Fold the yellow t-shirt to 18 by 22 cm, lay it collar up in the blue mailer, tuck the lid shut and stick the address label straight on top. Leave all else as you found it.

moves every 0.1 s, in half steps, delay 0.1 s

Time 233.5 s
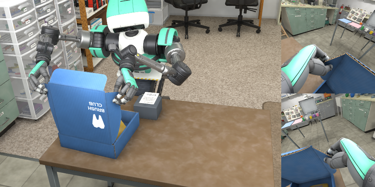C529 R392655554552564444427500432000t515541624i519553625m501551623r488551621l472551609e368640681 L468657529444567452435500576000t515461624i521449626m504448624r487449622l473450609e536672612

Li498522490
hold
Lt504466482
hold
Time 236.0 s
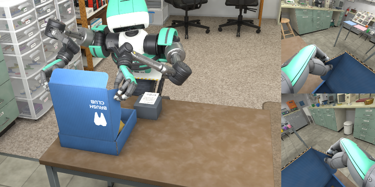C529 R397654556516564425402499479000t514541624i519553625m501552623r487552621l472551609e378629674 L468657535449567445427501569000t516461624i521448626m504449624r487452621l473451609e537672612

R511504498502508499500t497524489i500489496m504490495 L491500505502494499500t501474488i498518492r501503499
R514504498502508499500t497523489i499491496 L488498505500494500500t501475489i497517493r500502499
R516504497502508499500t497522490m503490495 L488498505500494500500t500476489m501502499
R517504496499508498500t497521491m500491496 L487498506500494500500i495517493
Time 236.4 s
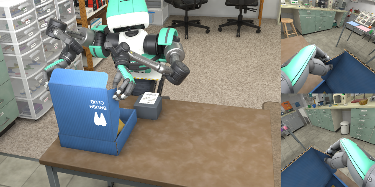C529 R398654556511564424401500486000t515541624i521555626m506553624r487552622l472551609e381628672 L467657535452567443424500565000t519461624i527448626m504449625r488452621l473451609e534671612

R520504496500508500500t496520491 L482496507498494501500t495476490
R522504494502508499500 L482498507498494501500
R522506494502508499500 L482498507500496500500t496477490
R522506494502506499500t496519492r500498499 L483498504500498500500i493518492m500501500
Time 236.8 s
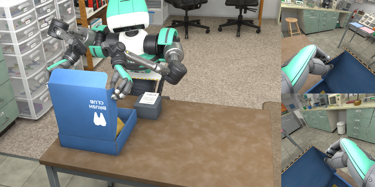C529 R400654555505564423400500494000t515541624i522556626m505553624r487551621l472551609e384627669 L465657536455567441420500560000t519461624i526446627m505449624r488453620l473451609e531670612

R520506493502504499500 L483498504500498500500i493519492
R518506493t496519492 Lt496478490
hold
L491500502t499480491m500503498
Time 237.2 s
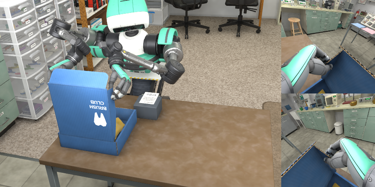C529 R402654555501564423400500498000t515541624i522556626m505553624r487550621l472551609e387627667 L464657537457567439418500557000t516460624i521444627m504448626r488453620l473451609e528669612

R510506496
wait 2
R513506502498494501500 L494502508497504500500
R516506510496492501500t497519491 L493504514494504502500
R519508516494490502500 L494506518493504504500
